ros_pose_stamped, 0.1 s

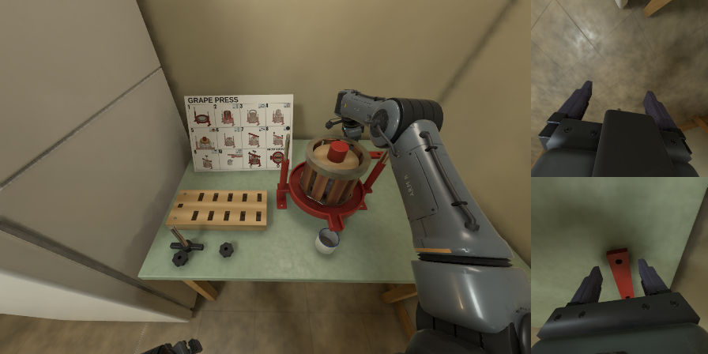R 441 -773 790, -18 -19 -97, 73 -68 0, 64. L 350 160 531, 0 0 -100, 0 -100 0, 94. Base. Head -42 47. Camera 219 -54 1290, 50 -46 -73, -67 -74 0
right_pose: {position: {x: 0.4407, y: -0.7733, z: 0.7899}, orientation: {x: 0.909, y: 0.396, z: -0.120, w: 0.051}}
right_gripper: {position: 0.0645}
left_pose: {position: {x: 0.3501, y: 0.1595, z: 0.5312}, orientation: {x: 1.000, y: 0.000, z: 0.000, w: 0.000}}
left_gripper: {position: 0.0940}
base: {forward: 0.0000, left: 0.0000, turn_left: 0.000}
head: {pan: -0.738, tilt: 0.821}

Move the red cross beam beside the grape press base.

right_pose: {position: {x: 0.4408, y: -0.7722, z: 0.7658}, orientation: {x: 0.909, y: 0.397, z: -0.119, w: 0.051}}
left_pose: {position: {x: 0.3500, y: 0.1596, z: 0.5312}, orientation: {x: 1.000, y: 0.000, z: 0.000, w: 0.000}}
base: {forward: -0.0002, left: 0.0002, turn_left: 0.000}
